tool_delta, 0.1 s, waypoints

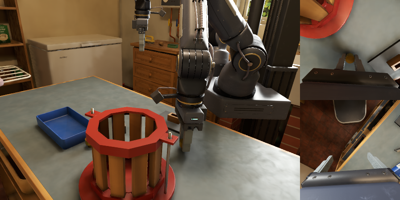R -31 158 992, 0 100 0, -1 0 -100, 110. L 107 340 492, 0 100 0, -8 0 100, 26. Base. Camera 1180, 1 40 92, 100 -3 0

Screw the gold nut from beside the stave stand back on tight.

R500500500500500500500 L503494473499500501489 B500500500
